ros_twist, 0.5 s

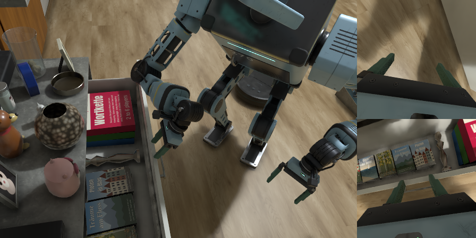R 536 -158 378, 37 -37 -85, -71 -71 0, 62. L 369 298 316, 35 -24 -91, 0 -97 25, 110. Camera 1078 227 1214, -61 -34 -71, -56 83 8

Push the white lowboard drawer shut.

right_twist: {linear: {x: 0.005, y: 0.098, z: -0.076}, angular: {x: -0.13, y: -0.13, z: 0.00}}
right_gripper: {position: 0.062}
left_twist: {linear: {x: 0.000, y: 0.000, z: 0.000}, angular: {x: 0.00, y: 0.00, z: 0.00}}
left_gripper: {position: 0.110}
